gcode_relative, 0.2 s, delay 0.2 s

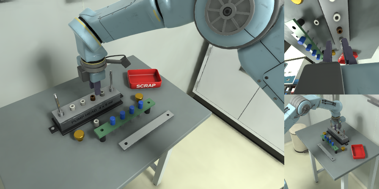R 700 121 107, -1 0 -100, 100 -9 -1, 24. Camera 297 335 527, 50 -52 -69, -65 -75 8

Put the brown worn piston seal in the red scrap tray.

G91 G1 X1.7 Y0.7 Z-4.2
